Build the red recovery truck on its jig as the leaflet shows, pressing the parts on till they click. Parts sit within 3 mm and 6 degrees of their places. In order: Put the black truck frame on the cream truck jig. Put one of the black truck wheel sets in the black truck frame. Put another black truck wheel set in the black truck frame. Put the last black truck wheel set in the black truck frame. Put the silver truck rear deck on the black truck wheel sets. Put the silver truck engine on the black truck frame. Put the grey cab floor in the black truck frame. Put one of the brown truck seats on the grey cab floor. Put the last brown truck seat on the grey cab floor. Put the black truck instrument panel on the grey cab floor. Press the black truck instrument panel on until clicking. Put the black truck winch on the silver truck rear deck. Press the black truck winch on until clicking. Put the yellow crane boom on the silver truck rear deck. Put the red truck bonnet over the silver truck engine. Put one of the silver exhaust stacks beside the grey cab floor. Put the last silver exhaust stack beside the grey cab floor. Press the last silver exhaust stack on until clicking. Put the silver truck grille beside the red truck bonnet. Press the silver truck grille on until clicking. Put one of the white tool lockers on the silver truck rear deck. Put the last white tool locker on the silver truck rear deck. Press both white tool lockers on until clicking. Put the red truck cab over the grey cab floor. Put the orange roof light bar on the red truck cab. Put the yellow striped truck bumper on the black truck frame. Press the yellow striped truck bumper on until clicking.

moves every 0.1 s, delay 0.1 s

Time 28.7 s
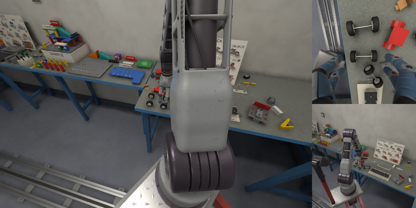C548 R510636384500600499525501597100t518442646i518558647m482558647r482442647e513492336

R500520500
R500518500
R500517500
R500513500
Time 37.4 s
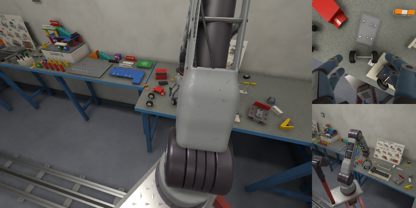C548 R534638387500600499596500530101t518441647i518558647m482559647r482441646e527495339

hold
hold
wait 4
R500502499
R500504499
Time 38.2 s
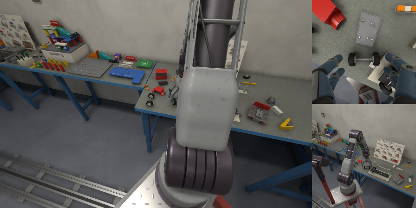C548 R533641388499600499596501528101t518441647i518558647m482559647r482441646e527497341

R500508499
R500511500
R500514500
R500513500
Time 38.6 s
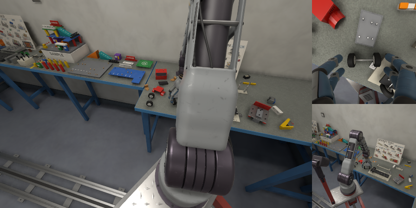C548 R533643387499600499596501528101t518441647i518558647m482559647r482441646e527498342

R500511500
R500508500
R500506500
R500504500
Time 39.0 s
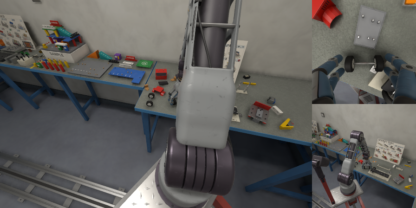C548 R533648387499600499596501528101t518441647i518558647m482559647r482441646e528501345

hold
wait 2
Rt500504500i500496500m500497500r500504500
Rt500506500i500495500m500495500r500506500
Rt500505500i500495500
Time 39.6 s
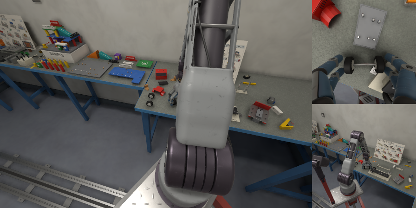C548 R533649387499600499596501528097t518443647i518557647m482557647r482443646e528502346

Ri500495500m500495500r500506500
Rt500501500i500495500m500495500r500506500
Rt500501500i500495500m500495500r500506500
Rt500502500i500499500m500495500r500501500
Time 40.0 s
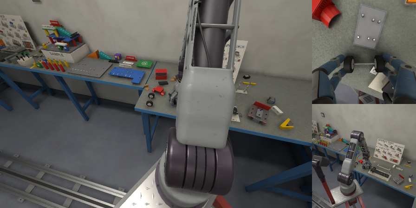C548 R533649387499600499596501528089t518447647i518552646m482552647r482449646e528502346

Rt500504500m500500501
Rt500504500
Rt500503500i500494500m500494500r500507500
Rt500509500i500481500m500480499r500518500
Rt500517500i500470498m500470497r500528498
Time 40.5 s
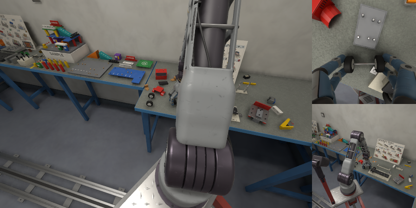C548 R533649387499600499596501528086t518449647i518551646m482551647r482449646e528502346

Rt500520499i500469497m500468496r500531497
Rm500470497r500532497
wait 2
R500492500
R501483500500499500500
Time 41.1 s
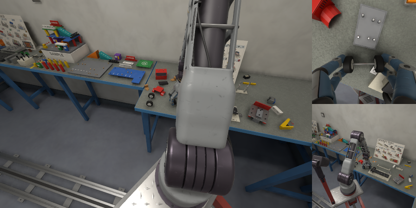C548 R533649387499600499596501528083t518450647i518549647m482549647r482450646e528502346

R503471499500493500500
R506464498500485500500
R517458495500476500500
R529459491500469500500
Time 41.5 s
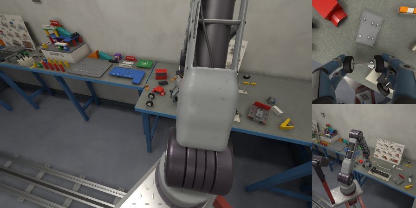C548 R535639387499600500593501537083t518450647i518549647m482549647r482450646e528495339

R544471486500464500500
R554487482500461500500
R559498481499462500500
R556502482499465500500
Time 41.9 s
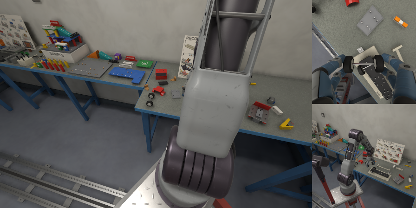C548 R550627382499600500566501575083t518450647i518549647m482549647r482450646e534489328

R545510485500472499500
R533516488500479499500
R518519494500487499500
R508517498
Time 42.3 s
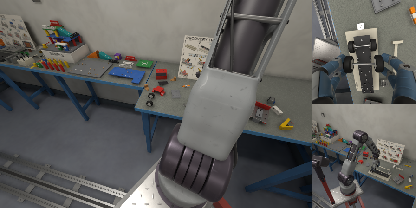C548 R569631375499600499530501595083t518450647i518549647m482549647r482450646e545491327

R501511500500498500500
hold
hold
hold
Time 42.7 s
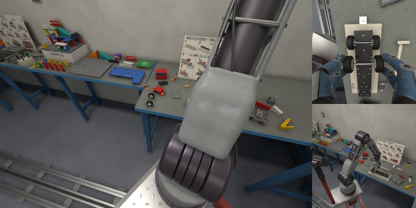C548 R571635375499600499525501597083t518450647i518549647m482549647r482450646e547494330

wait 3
R500502500
R500504500
R500508500
R500512500
R500515500
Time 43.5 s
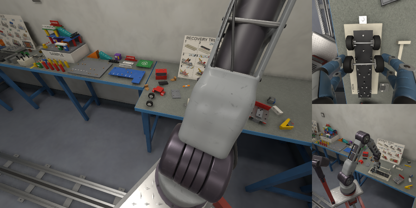C548 R571637375499600499525501597083t518450647i518549647m482549647r482450646e548494331

R500516499
R500513500
R500511500
R500507500
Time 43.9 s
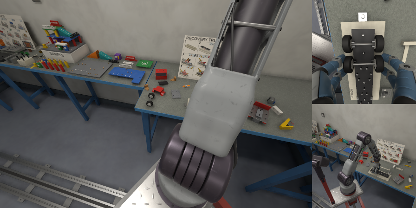C548 R571643375498600499525501597083t518450647i518549647m482549647r482450646e550498335

R500504500
hold
hold
hold
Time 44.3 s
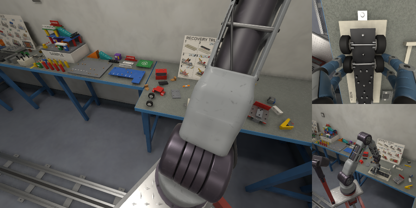C548 R571645375499600499525501597083t518450647i518549647m482549647r482450646e551499336

hold
hold
R500500500
hold
hold
R500501500
R500502500
R500502500
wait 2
Rt500515499i500478498m500478498r500524498
Rt500505500i500492500m500492500r500508500
Rt500499500i500501500m500501500r500499500
hold
R500500500t500499500i500501500m500501500
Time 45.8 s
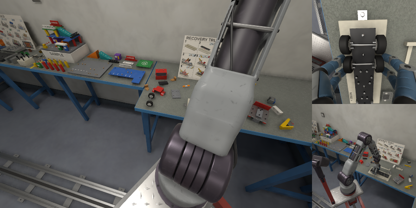C548 R571645375499600499525501597087t518448647i518551647m482551647r482448646e551499336

Rr500499500
Rt500497500i500502500m500502500r500498500
Rt500493500i500507500m500507500r500493500
Ri500508500m500508500
Rt500496500i500506500m500505500r500496500
Ri500502500
